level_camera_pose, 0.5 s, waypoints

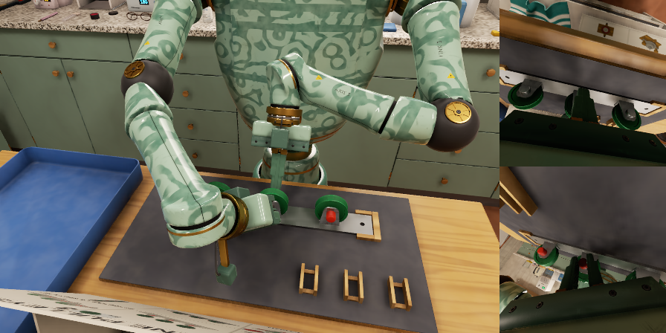R 23 475 441, 50 66 56, -85 50 17, 16. L 42 471 535, -11 89 -45, 98 3 -19, 0. Base. Camera 522, -1 62 78, 100 2 0
R506619360550566556415550517016 L511618384489589455598503481000 B500500500

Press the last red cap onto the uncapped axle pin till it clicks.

R506619363550566557415550517000 L510618381489588454598503481000
